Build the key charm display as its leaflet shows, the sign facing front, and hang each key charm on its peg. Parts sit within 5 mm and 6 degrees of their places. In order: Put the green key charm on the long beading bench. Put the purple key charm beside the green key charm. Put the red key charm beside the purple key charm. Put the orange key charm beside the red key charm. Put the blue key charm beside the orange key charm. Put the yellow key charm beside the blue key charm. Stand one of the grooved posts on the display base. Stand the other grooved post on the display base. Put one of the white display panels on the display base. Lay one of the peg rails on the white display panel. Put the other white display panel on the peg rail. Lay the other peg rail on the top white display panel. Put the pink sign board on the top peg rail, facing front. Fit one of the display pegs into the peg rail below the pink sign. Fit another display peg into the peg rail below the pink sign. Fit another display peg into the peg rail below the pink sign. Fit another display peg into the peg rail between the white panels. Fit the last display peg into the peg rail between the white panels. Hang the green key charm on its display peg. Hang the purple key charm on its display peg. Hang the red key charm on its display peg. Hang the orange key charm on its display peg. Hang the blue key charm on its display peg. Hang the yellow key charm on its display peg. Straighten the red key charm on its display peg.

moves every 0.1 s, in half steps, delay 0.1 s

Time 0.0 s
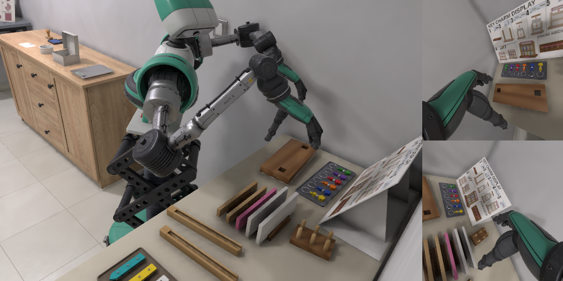C531 R558602432501600500600499495096t515488623i521606624m504606625r487607622l472604602e472610418 L574612519500600500400500506096t515512623i521394624m504394625r487393622l472396602e547577606

hold
B500499497
B498495488
B496489475
B494483461
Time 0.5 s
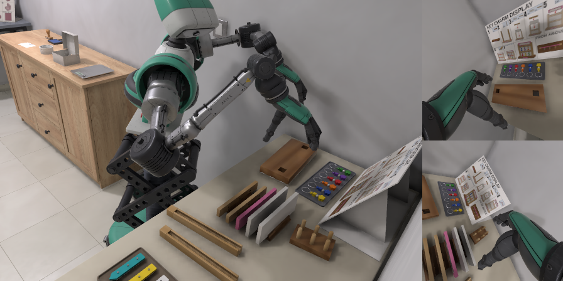C531 R554602428501600499600499491096t515488623i521606624m504606625r487607622l472604602e467610416 L572612514500600500400500510096t515512623i521394624m504394625r487393622l472396602e548577601

B493478450
B491474439
B489471431
B487468424
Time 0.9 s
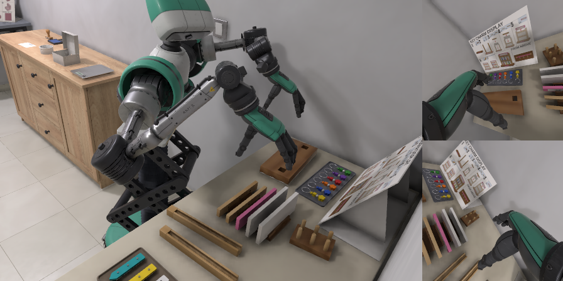C531 R529602403501600500597499475096t515488623i521606624m504606625r487607622l472604602e442610407 L561612486500600500403500526096t515512623i521394624m504394625r487393622l472396602e551577576

B486466420
L496498499 B486465417
B487466418
R499498502 B487467420
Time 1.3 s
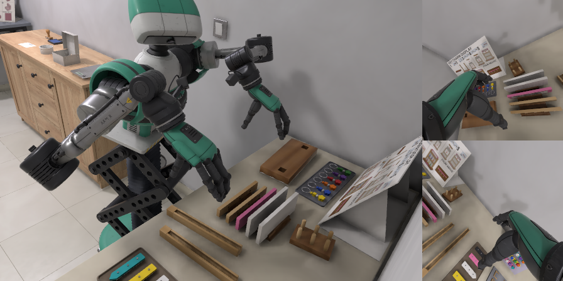C531 R487602378501600500589499454096t515488623i521606624m504606625r487607622l472604602e404610401 L537612451500600500412500547096t515512623i521394624m504394625r487393622l472396602e549577541

B488469425
B489471432
B491475441
B492479451
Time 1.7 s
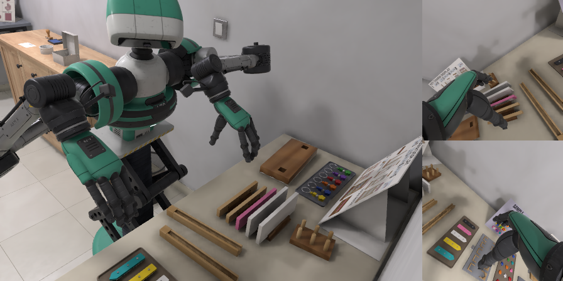C531 R449602365501600500578499438096t515488623i521606624m504606625r487607622l472604602e371610404 L512612426500600500422500563096t515512623i521394624m504394625r487393622l472396602e541577513

B495484463
B497490476
hold
hold
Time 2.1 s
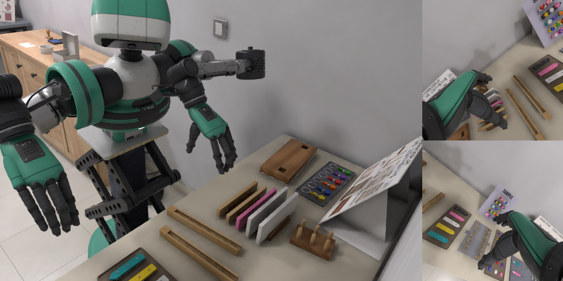C531 R433602361501600500573499432096t515488623i521606624m504606625r487607622l472604602e359610406 L501612418500600500428500569096t515512623i521394624m504394625r487393622l472396602e536577502

hold
B500500500 E507500
E529499
E561499
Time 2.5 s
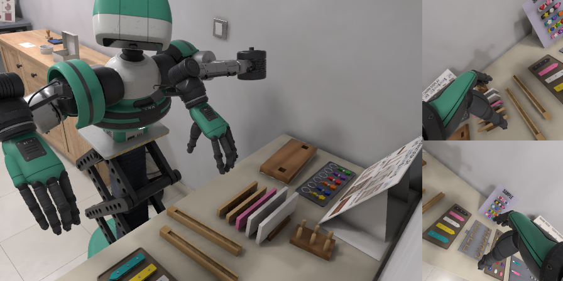C531 R433602362501600499573499432096t515488623i521606624m504606625r487607622l472604602e359610406 L501612418500600500427500569096t515512623i521394624m504394625r487393622l472396602e536577502

E596498
E625497
E643496
E647496
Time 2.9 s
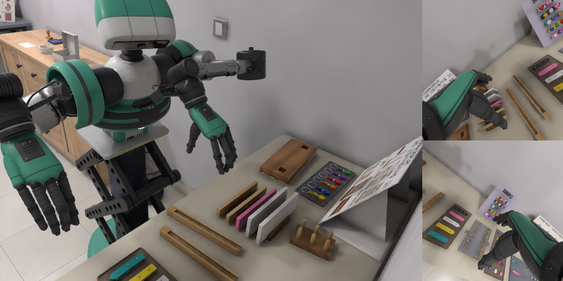C531 R434602362501600499573499432096t515488623i521606624m504606625r487607622l472604602e359610406 L501612419500600500427500569096t515512623i521394624m504394625r487393622l472396602e536577502

E637497
E614498
E579498
hold
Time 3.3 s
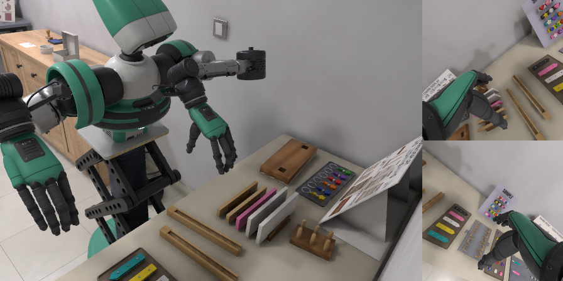C531 R434602362501600499573499432096t515488623i521606624m504606625r487607622l472604602e359610406 L501612418500600500427500569096t515512623i521394624m504394625r487393622l472396602e536577502

hold
hold
hold
hold
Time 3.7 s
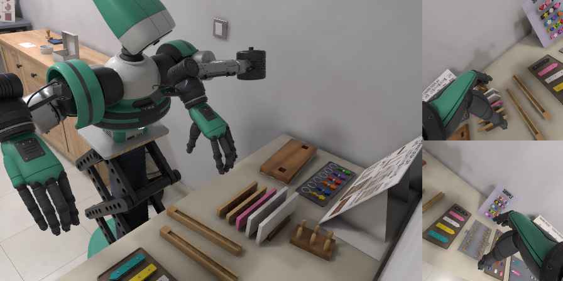C531 R434602362501600499573499432096t515488623i521606624m504606625r487607622l472604602e359610406 L501612419500600500427500569096t515512623i521394624m504394625r487393622l472396602e537577503

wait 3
Li501500500r500508501l500501501
Li502500500m501500500r500538496l502520507
Li502500500m502500500r502563471l505552498
Lr502554450l507562471
Lr502526452l505541452
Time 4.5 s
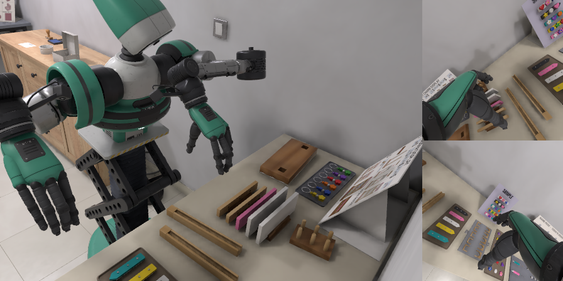C531 R434602362501600499573499432096t515488623i521606624m504606625r487607622l472604602e359610406 L501612419500600500427500569096t515512623i523394624m506394625r489456594l477448600e537577503

Lr501505473l502514462
Ll500500483
hold
L501496497498500501500r500500499l500499497
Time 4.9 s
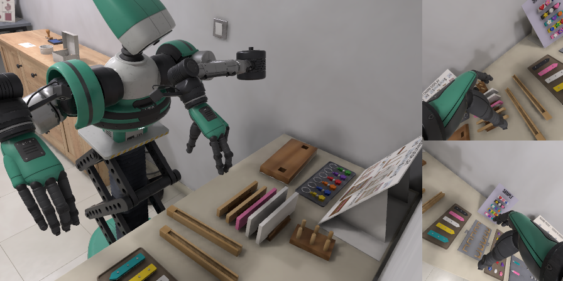C531 R434602362501600499573499432096t515488623i521606624m504606625r487607622l472604602e359610406 L501612418500600500427500569096t515512623i523394624m506394625r490461567l478462561e536577502

L508484485492494507500r500499499l501500498
L522458465479486518500l501500499
L542424442464478531500e510496516
L567386425447470543500e511490520
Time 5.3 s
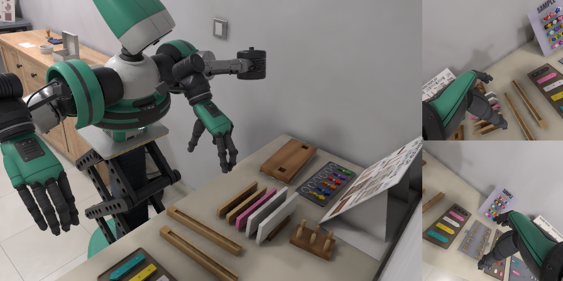C531 R433602362501600499573499432096t515488623i521606624m504606625r487607622l472604602e359610406 L505604411489598487422500562096t515512623i523394624m506394625r490460566l479461560e537577504

L596346417434462554500e513488525
L631310426420456563500e517490530
L668282448410452570500e520490535
L704270484405450574500e520494542
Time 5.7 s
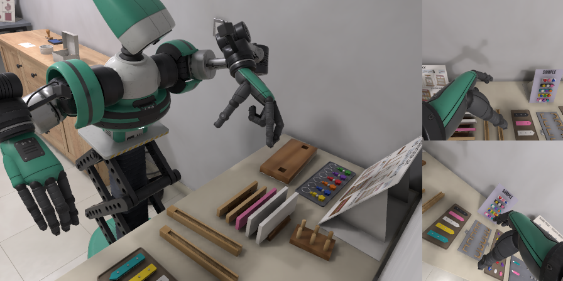C531 R433602362501600499573499432096t515488623i521606624m504606625r487607622l472604602e359610406 L528567394464567435409490540096t515512623i523394624m506394625r490460566l479461560e540574509

L730268526400450574500
L743282570401452569500
L738312606405456564500
L721348628413462555500
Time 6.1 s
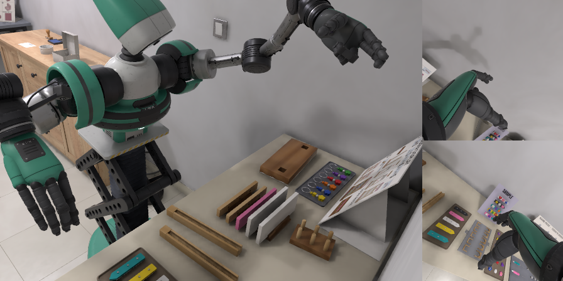C531 R434602362501600499573499432096t515488623i521606624m504606625r487607622l472604602e359610406 L575521404475495403410465525096t515512623i523394624m506394625r490460566l479461560e543573516

L692388632425468546500
L654424619438474536500
L607452591455482524500
L558476554475490513500
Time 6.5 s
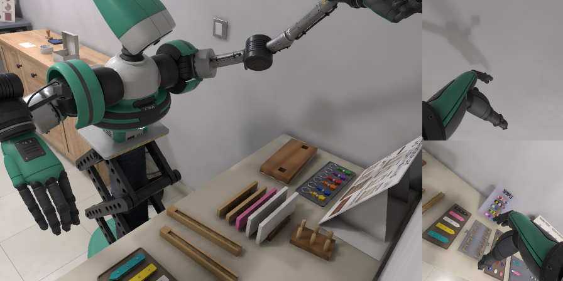C531 R434602362501600499573499432096t515488623i521606624m504606625r487607622l472604602e359610406 L608502427498451413416453528096t515512623i523394624m506394625r490460566l479461560e545572522

L522490520489496506500
hold
hold
hold
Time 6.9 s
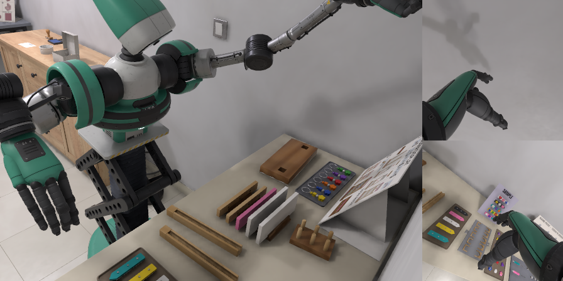C531 R434602362501600499573499432096t515488623i521606624m504606625r487607622l472604602e359610406 L611501430501447415417452529096t515512623i523394624m506394625r490460566l479461560e545572522

hold
L500498500498500501500
L496494499491504505500
L490486495479508511500
L484478495464516518500
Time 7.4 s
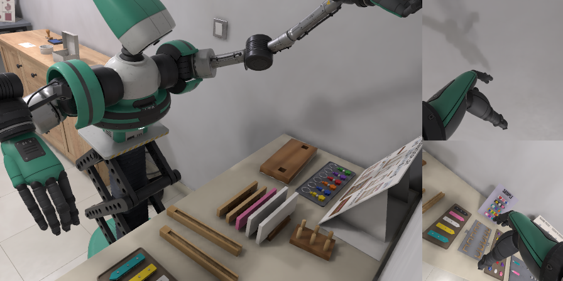C531 R434602362501600499573499432096t515488623i521606624m504606625r487607622l472604602e359610406 L610500430501444417418452532096t515512623i523394624m506394625r490460566l479461560e545573522

L482470498451522525500
L484466508437528534500
L488464521426534544500e505534490
L498468537414542552500e504542486
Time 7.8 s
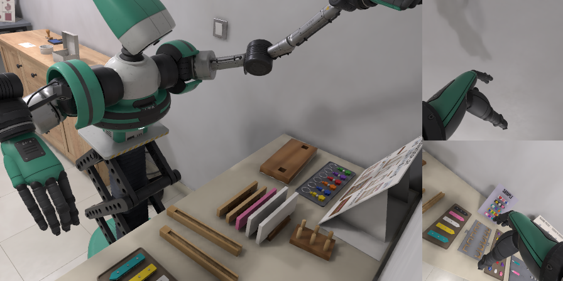C531 R434602362501600499573499432096t515488623i521606624m504606625r487607622l472604602e359610406 L607493431504418443436454562096t515512623i523394624m506394625r490460566l479461560e546578519

L513478557404548560500e503550484
L532496576393552565500e502556482
L553520596384554571500e501562485
L573550610378556575500e499566484
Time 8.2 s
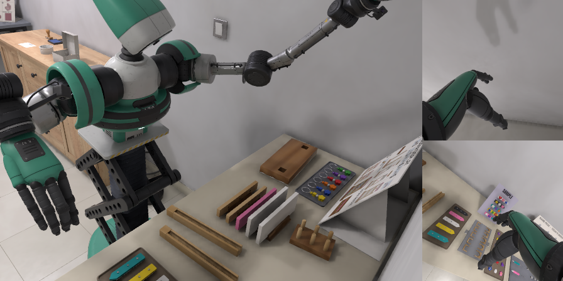C531 R433602362501600499573499432096t515488623i521606624m504606625r487607622l472604602e359610406 L612489446534406500478492597096t515512623i523394624m506394625r490460566l479461560e546588516

L583582622369556574500e495570485
L595622626362550574500e494570487
L597658624360542573500e490572489
L592692617359532569500e486574490
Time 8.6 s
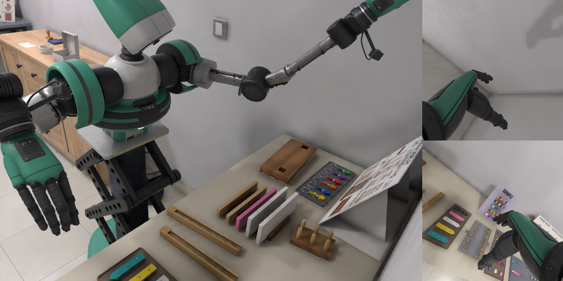C531 R433602362501600499573499432096t515488623i521606624m504606625r487607622l472604602e359610406 L632510472582461542496570571096t515512623i523394624m506394625r490460566l479461560e545603514

L580716606359520564500e482570491
L560730596362506561500e481566494
L537732585369494557500e480562496
L515728575381482553500e481558500
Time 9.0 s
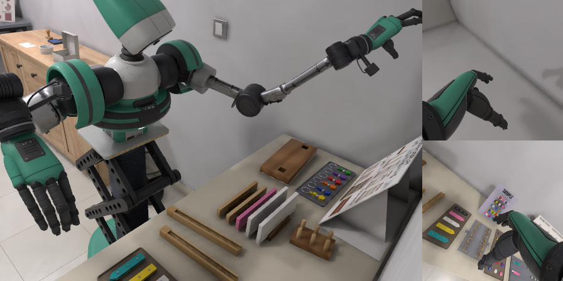C531 R434602362501600499573499432096t515488623i521606624m504606625r487607622l472604602e359610406 L648557492587539529463592488096t515512623i523394624m506394625r490460566l479461560e542617513

L497716566397474552500e480552503
L486724547423472560500e480544503
L477748512454482577500e481534500
L463752485477492584500e485528499
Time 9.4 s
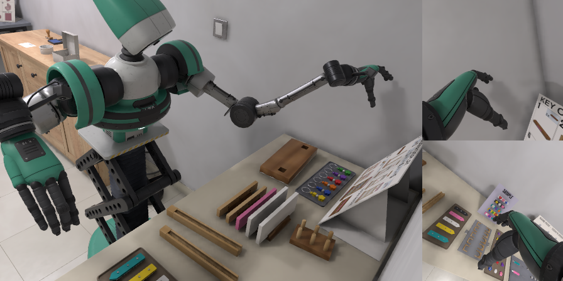C531 R434602362501600499573499432096t515488623i521606624m504606625r487607622l472604602e359610406 L646604502561579501442546432096t515512623i523394624m506394625r490460566l479461560e537627514

L450716477488500576500e487522498
L449658481492500558500e491516499
L461598490494500540500e494508500
L475548496497500522500e498502501
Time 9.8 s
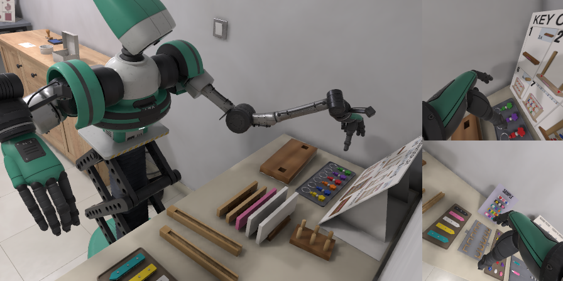C531 R434602362501600499573499432096t515488623i521606624m504606625r487607622l472604602e359610406 L636645497518598493430508430096t515512623i523394624m506394625r490460566l479461560e535632514

hold
hold
hold
hold
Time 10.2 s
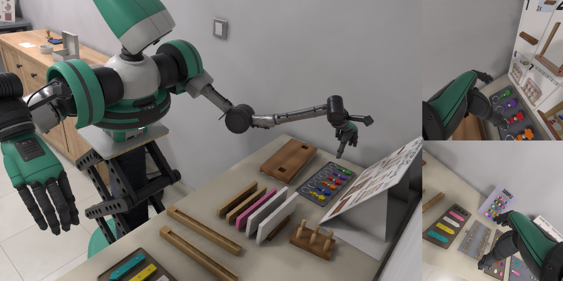C531 R434602362501600499573499432096t515488623i521606624m504606625r487607622l472604602e359610406 L633649497512599492429503430096t515512623i523394624m506394625r490460566l479461560e535631514

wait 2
L504506505t500495501i500508501m500505500
L510516509t500490501i500514501m500511500
L516532516t500489501i501514501m500512500e506504519
L524546521t500487500i501512500m500512500
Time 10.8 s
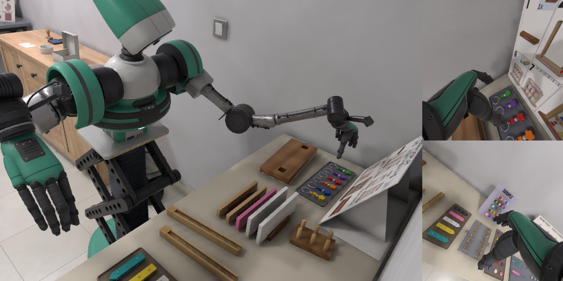C531 R434602362501600499573499432096t515488623i521606624m504606625r487607622l472604602e359610406 L635651498512599492429503430086t515505624i523406625m506402625r490460566l479461560e536632515

L526560527500498500500t500488500i500511500m500512500
L525568525t500488500i500511500m500512500
L519562519t500487500i500512500m500512500
L513550513499500498500t500488500i500512500m500512500
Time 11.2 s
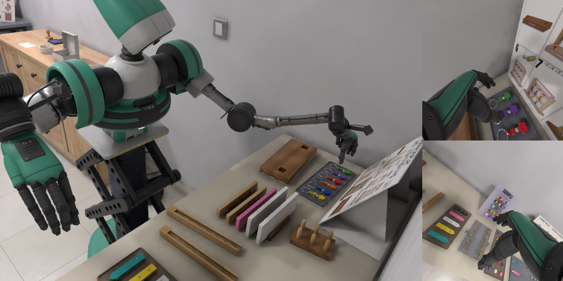C531 R434602362501600499573499432096t515488623i521606624m504606625r487607622l472604602e359610406 L640663503512599492430503429057t515490624i524420626m506417625r490460566l479461560e537632519

L506532506t500490500i500513500m500512500
L501520504t500491500i500506500m500512500
Lt500491500i500506500m500505500
Lt500492500m500505500
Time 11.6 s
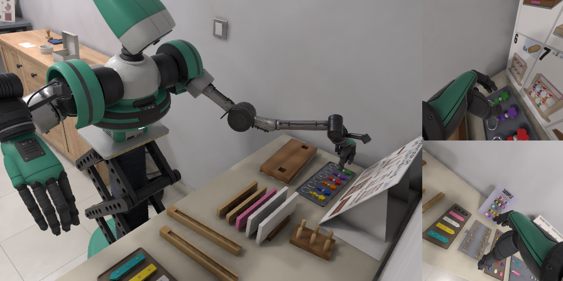C531 R434602362501600499573499432096t515488623i521606624m504606625r487607622l472604602e359610406 L641669504513599492430503429030t515477624i524432626m506431625r490460566l479461560e537633520

L500500500t500496500m500504500
Lt500500499i500502500m500501500
Lt500493499i499504499m500504499r500500498l500500499
Lt500498500i500501500m500501500r500500499l500499500
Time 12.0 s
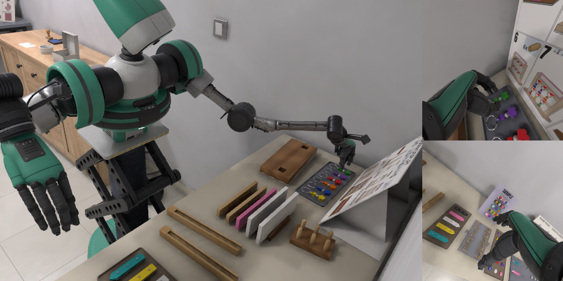C531 R434602362501600499573499432096t515488623i521606624m504606625r487607622l472604602e359610406 L641670504513599492430503429022t515472624i524436626m506435625r490460566l479461560e537633520

Lt500496499i500502499m500503499
L499502503t500502500i500498500m500499500r500500501l500500501
L497506505
L496516508502498499500t500502501
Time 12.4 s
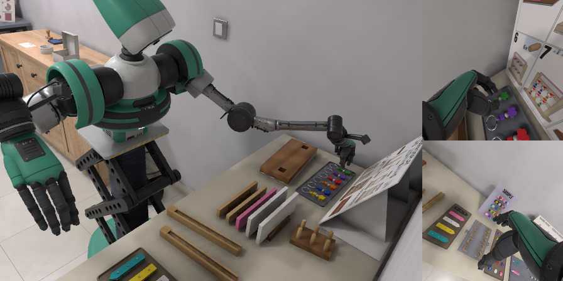C531 R434602362501600499573499432096t515488623i521606624m504606625r487607622l472604602e359610406 L641670504513599492430503429017t515469624i523437625m506437625r490460566l479461560e537633520

L496528508
L497530505
L499522503
L501512502
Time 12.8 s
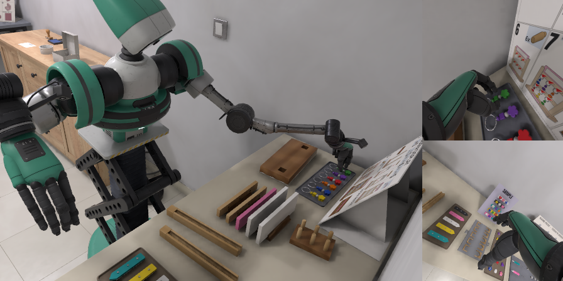C531 R434602362501600499573499432096t515488623i521606624m504606625r487607622l472604602e359610406 L640675505513599493430504428019t515470624i523436625m506436625r490460566l479461560e536635521

hold
L500500500
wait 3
Lt500497500i500502500m500502500
Lt500495500i500504500m500504500
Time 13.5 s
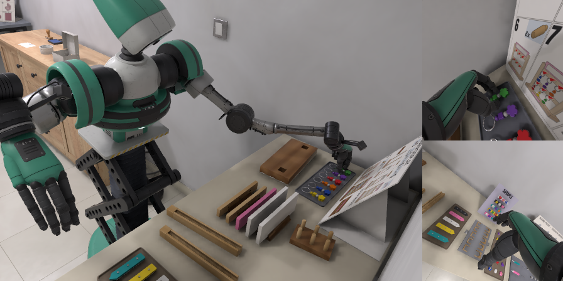C531 R434602362501600499573499432096t515488623i521606624m504606625r487607622l472604602e359610406 L640676505513599493430504428019t515470624i523436625m506436625r490460566l479461560e536635521

Lt500495500i500504500
Lt500495500i500504500m500504500
Lt500496500i500504500m500504500
Lt500499499i501500500m501500500
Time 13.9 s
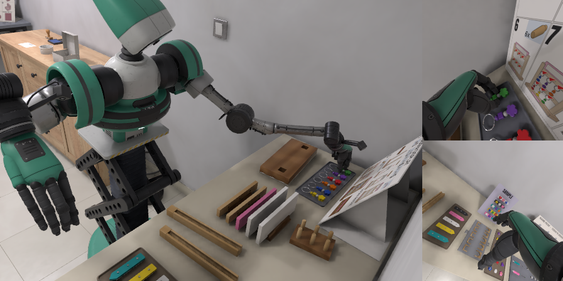C531 R434602362501600499573499432096t515488623i521606624m504606625r487607622l472604602e359610406 L640676505513599493430504428010t515466625i523441625m506441625r490460566l479461560e536635521

Lt500494498i500502499m500501499r500500499l500500499
Lt501488496i499504498m500503498r500500497l501500497
Lt501486495i498506497m500506497
Lt501488496i499506498r500500497l501499497
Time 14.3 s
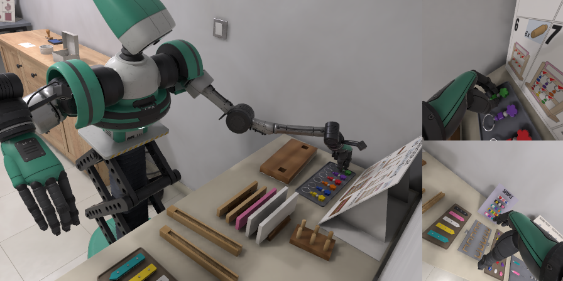C531 R434602362501600499573499432096t515488623i521606624m504606625r487607622l472604602e359610406 L640676505513599493430504428007t515463624i523441625m506441625r490460564l479461558e536635521

Li499507498r500500497l501500497
L500496500r500500497
L500492500m499506498r500500497l500500498
L500484500501502502500r500500497l500500498
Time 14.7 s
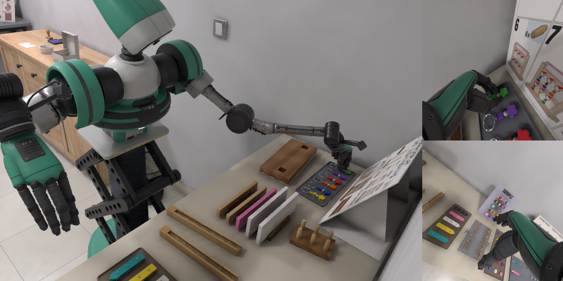C531 R434602362501600499573499432096t515488623i521606624m504606625r487607622l472604602e359610406 L640676505513599493430504428007t515463624i524441625m507441624r490460560l479461555e536635521

L499480503501506502500
L496476506500516500500r500499498l500499498
L492478509498528501500
L491478511498540501500
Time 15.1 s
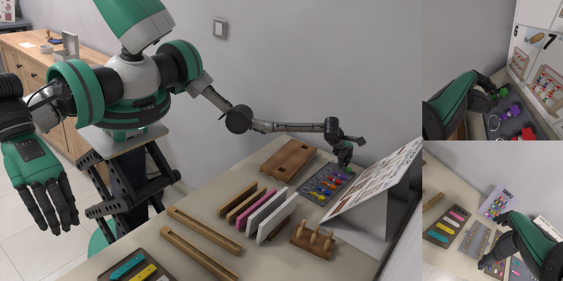C531 R434602362501600499573499432096t515488623i521606624m504606625r487607622l472604602e359610406 L640671506512599491423504436007t515463624i524441625m506441625r490460558l479460552e534638523

L487478513499550503500t502488496r499499499l500499499
L482480508501558502500
L475478502502562499500
L466478494503562497500r500499499l500499499
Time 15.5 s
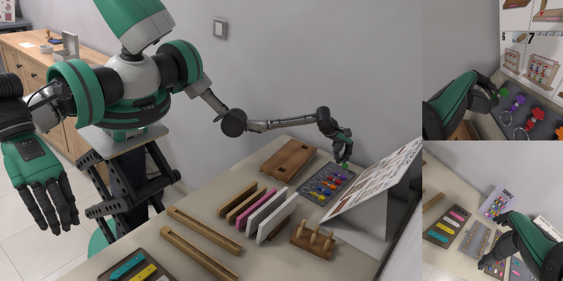C531 R434602362501600499573499432096t515488623i521606624m504606625r487607622l472604602e359610406 L636667508507599489405504470007t516463624i524441625m506441625r490459557l478459552e530645529

L462476487505562496500
L456474481507562496500
L450474477509564495500
L442480473509564495500
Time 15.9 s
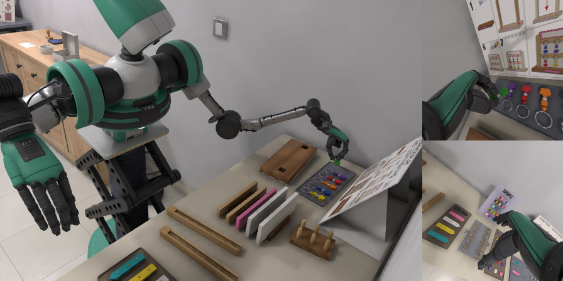C531 R434602362501600499573499432096t515488623i521606624m504606625r487607622l472604602e359610406 L627662504507599491401508513006t516463624i524441625m506442625r490458556l478458551e526650536

L435484471507564496500
L426490468506562498500
L416494465506562500500
L411496462508564499500
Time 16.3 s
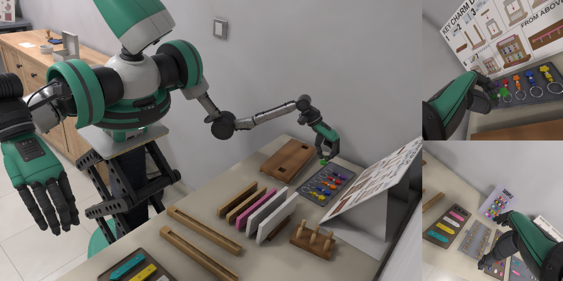C531 R434602362501600499573499432096t515488623i521606624m504606625r487607622l472604602e359610406 L613659498507599493417510554006t516463624i524441625m506442625r490458556l478458551e521655541

L408498464506564500500
L402500467505564503500
L396502472503564503500
L388506481502564506500
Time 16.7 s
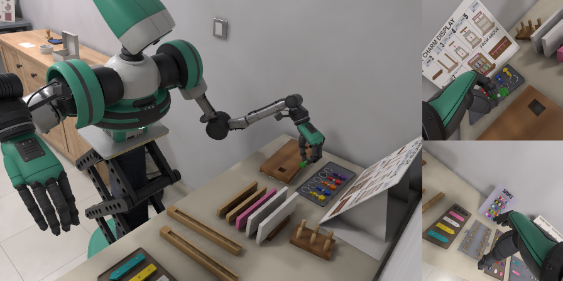C531 R434602362501600499573499432096t515488623i521606624m504606625r487607622l472604602e359610406 L593659492507600495449508585006t516463624i524441625m506442625r490458556l478458551e517658546

L378510488501562510500
L372512497500562513500
L367512500498562513500e475506563
L370516504498560513500t501489496r500499499e488490595
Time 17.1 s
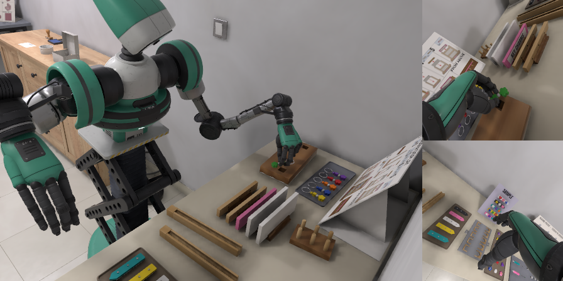C531 R434602362501600500573499432096t515488623i521606624m504606625r487607622l472604602e359610406 L567661490500600493489506599006t516463624i524441625m506442625r490458556l478458551e510661554

L375522506501556515500e493480597
L396530505500548513500e490482571
L418536502499536511500e482492542
L448540501499524509500
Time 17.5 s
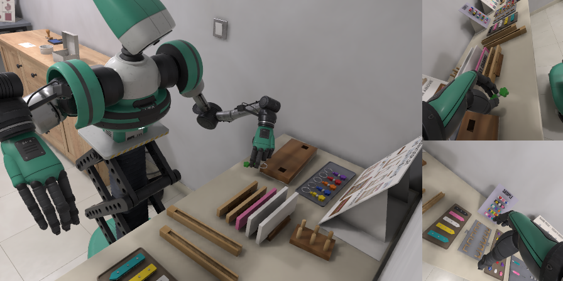C531 R434602362501600499573499432096t515488623i521606624m504606625r487607622l472604602e359610406 L546666491492600495523507597007t516463624i524441625m506442625r490457556l478458551e507658570

L471538501500512506500
L488530502501506504500
L496520501501502502500
L500510500
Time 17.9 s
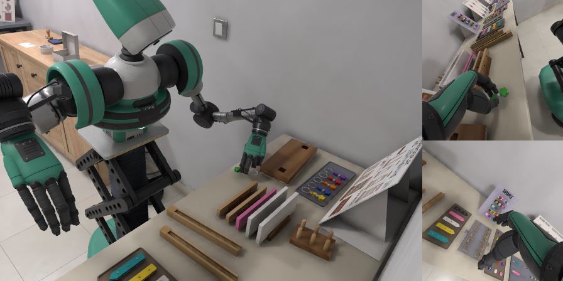C531 R434602362501600499573499432096t515488623i521606624m504606625r487607622l472604602e359610406 L542672491489599496529507596007t516463624i524441625m506442625r490457556l478458551e504658571

hold
hold
hold
L499504503498500501500
L496508508496500501500
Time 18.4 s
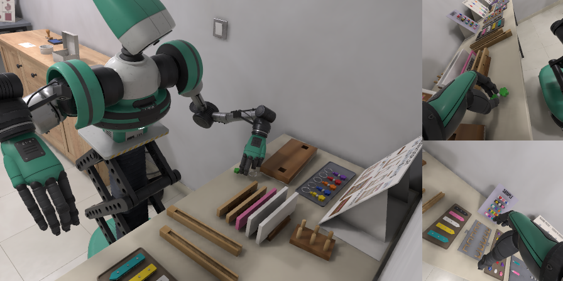C531 R434602362501600499573499432096t515488623i521606624m504606625r487607622l472604602e359610406 L542673491489599495529508596007t516463624i524441625m506442625r490457556l478458551e504659571

L496516508496502501500
L496520506496502501500
L497518503
L501510502
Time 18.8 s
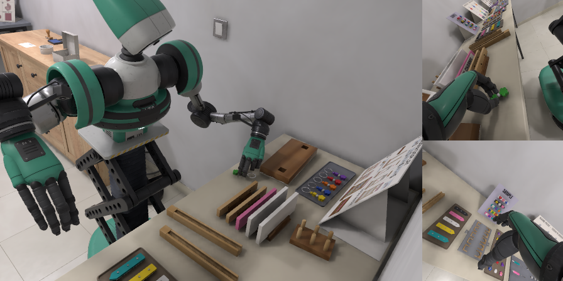C531 R434602362501600499573499432096t515488623i521606624m504606625r487607622l472604602e359610406 L541677492487599493529511595007t516463624i524441625m506442625r490457556l478458551e501659572

hold
L500502500
hold
Lt500489497
hold
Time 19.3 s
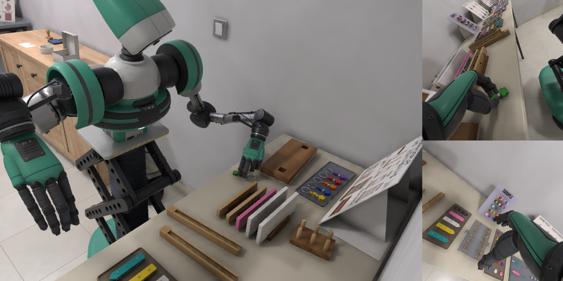C531 R433602362501600499573499432096t515488623i521606624m504606625r487607622l472604602e359610406 L541677492488599493529511595006t516463624i524441625m506442625r490457556l478458551e501659572

Lt500495499i499504499m500503499
Lt500500499i500501500m500501500
Lt500501500i500499500m500499500
Lt500502500i500498500m500498500
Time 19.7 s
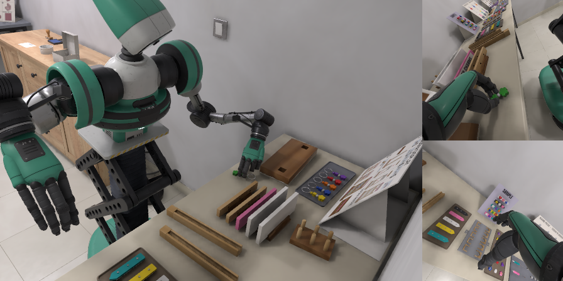C531 R433602362501600499573499432096t515488623i521606624m504606625r487607622l472604602e359610406 L541677492488599493529511595008t516464624i524441625m506441625r490457556l478458551e501659572

Lt500502500i500498500m500498500
Lt500504500i500497500m500497500
Lt500505500m500497499
Lm500498500
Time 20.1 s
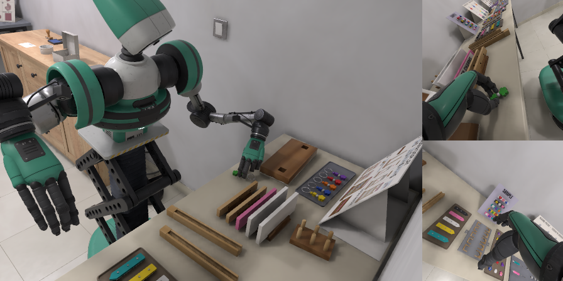C531 R434602362501600499573499432096t515488623i521606624m504606625r487607622l472604602e359610406 L541677492488599493529510595012t516464623i524438625m506438625r490457556l478458551e501659572

Lt500505501m500500499
Lt500505501m500501500
L501498502i500501500
L501494502
L502486499500498500500t500504501
